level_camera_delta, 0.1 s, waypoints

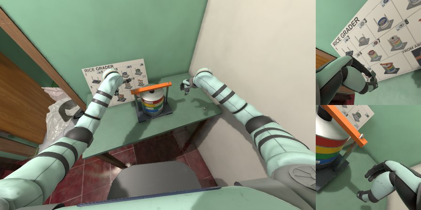R 171 486 486, -2 100 0, -31 -1 95, 35, tips 12 16 104, 18 64 105, 4 64 105. L -269 498 480, 0 100 -1, 70 -1 -72, 6, tips 13 -25 104, 13 -50 106, 5 -38 53. Base. Head -5 49. Camera 672, 0 79 61, 100 0 0

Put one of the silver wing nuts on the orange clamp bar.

R500500499501500500499t500500500i500500500m500500500 L531471525501500500494t501487496i502513496m500500500 B500500500 E502501
